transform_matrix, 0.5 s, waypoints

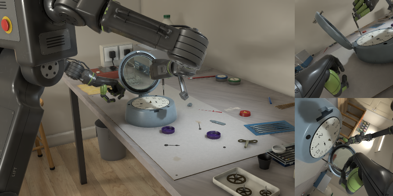R 503 -158 163, 83 48 -26, -52 85 -10, 0, tips 18 36 106, 19 52 108, 7 45 63, -10 43 56, -22 42 51. L 449 44 25, 16 -34 -93, -83 47 -31, 3, tips 17 -34 107, 18 -60 107, 6 -43 74, -10 -40 66, -21 -39 59. Base. Camera -638 -989 554, 74 59 -33, 61 -79 -4
right matrix: -0.176 -0.522 0.835 0.503 -0.219 0.848 0.483 -0.158 -0.960 -0.098 -0.263 0.163; gripper: 0.000; thumb: 0.018 0.036 0.106; index: 0.019 0.052 0.108; middle: 0.007 0.045 0.063; ring: -0.010 0.043 0.056; little: -0.022 0.042 0.051
left matrix: -0.541 -0.827 0.156 0.449 -0.815 0.469 -0.339 0.044 0.207 -0.310 -0.928 0.025; gripper: 0.003; thumb: 0.017 -0.034 0.107; index: 0.018 -0.060 0.107; middle: 0.006 -0.043 0.074; ring: -0.010 -0.040 0.066; little: -0.021 -0.039 0.059
base: 0.000 0.000 0.000

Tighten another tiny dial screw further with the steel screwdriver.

right matrix: -0.125 -0.515 0.848 0.501 -0.134 0.856 0.500 -0.162 -0.983 -0.051 -0.176 0.157; thumb: 0.019 0.049 0.100; index: 0.023 0.037 0.095; middle: 0.007 0.046 0.063; ring: -0.011 0.042 0.056; little: -0.021 0.041 0.052
left matrix: -0.541 -0.827 0.156 0.449 -0.815 0.469 -0.340 0.044 0.208 -0.311 -0.927 0.025; middle: 0.006 -0.043 0.073
